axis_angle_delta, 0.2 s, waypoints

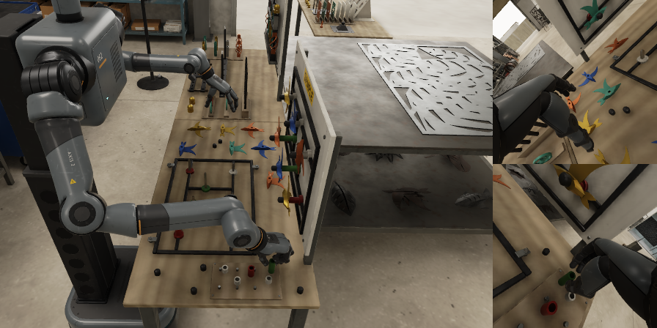R 598 -321 65, 5 3 -100, 94 34 6, 25, tips 16 26 123, 25 68 124, 6 68 124, -13 40 66. L 415 402 152, -1 0 -100, -99 16 1, 96, tips 17 13 122, 29 -106 123, 6 -107 125, -18 -107 121. Base. Camera 485 -966 913, 3 79 -62, 100 -1 4

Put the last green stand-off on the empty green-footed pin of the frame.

right position: 0.0 0.1 -1.2; gripper: 2.5; thumb: 0.0 0.0 0.0; index: -0.1 -0.1 0.0; middle: 0.0 0.0 0.0; ring: 0.0 0.0 0.0
left position: 0.0 0.0 0.0; thumb: 0.0 0.0 0.0; ring: 0.0 0.0 0.0
base: 0.0 0.0 0.0
